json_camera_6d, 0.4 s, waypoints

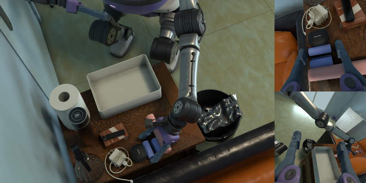R -111 -289 1160, 97 16 17, 0 74 -67, 100. L 41 193 1188, -54 64 55, -41 -77 49, 80. Camera 1157, -9 -47 -88
{"right": {"position": [-0.111, -0.289, 1.160], "rotation": [0.237, -0.653, -0.719, -0.003, 0.740, -0.673], "gripper": 0.100}, "left": {"position": [0.041, 0.193, 1.188], "rotation": [-0.737, -0.036, -0.675, -0.409, -0.772, 0.487], "gripper": 0.080}}

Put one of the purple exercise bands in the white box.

{"right": {"position": [-0.111, -0.289, 1.160], "rotation": [0.237, -0.653, -0.719, -0.002, 0.740, -0.673], "gripper": 0.100}, "left": {"position": [0.040, 0.194, 1.189], "rotation": [-0.743, -0.034, -0.668, -0.408, -0.769, 0.492], "gripper": 0.057}}
